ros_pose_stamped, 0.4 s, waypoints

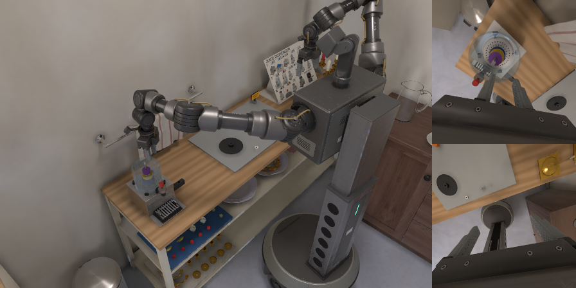R 372 -201 1175, 0 0 -100, 0 -100 0, 110. L 491 651 1023, 0 0 -100, 56 -83 -1, 37. Base. Camera -621 1094 2094, 61 -44 -66, -61 -79 -4
right_pose: {position: {x: 0.3720, y: -0.2006, z: 1.1747}, orientation: {x: -1.000, y: 0.000, z: 0.000, w: 0.000}}
right_gripper: {position: 0.1100}
left_pose: {position: {x: 0.4908, y: 0.6510, z: 1.0230}, orientation: {x: -0.957, y: -0.291, z: 0.001, w: 0.002}}
left_gripper: {position: 0.0375}
base: {forward: 0.0000, left: 0.0000, turn_left: 0.000}

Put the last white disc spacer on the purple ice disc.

right_pose: {position: {x: 0.3723, y: -0.2001, z: 1.1747}, orientation: {x: -1.000, y: 0.000, z: 0.000, w: 0.000}}
left_pose: {position: {x: 0.4776, y: 0.5142, z: 0.9694}, orientation: {x: -0.994, y: -0.108, z: 0.002, w: -0.001}}
